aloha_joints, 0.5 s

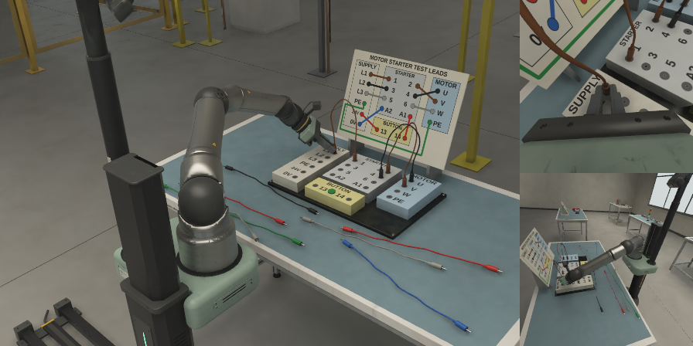R joints -48 73 -46 62 -4 47 88, 739 174 910, 44 -57 -69, -79 -61 -1, 12. Torso joints 565. Base. Camera -709 -1002 1888, 60 63 -49, 70 -71 -7
[-0.833, 1.270, -0.799, 1.076, -0.066, 0.827, 1.536, 0.11, 0.565, 0.000, 0.000, 0.000]

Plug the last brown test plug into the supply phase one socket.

[-0.829, 1.271, -0.792, 1.075, -0.063, 0.828, 1.532, 0.24, 0.566, 0.000, 0.000, 0.000]
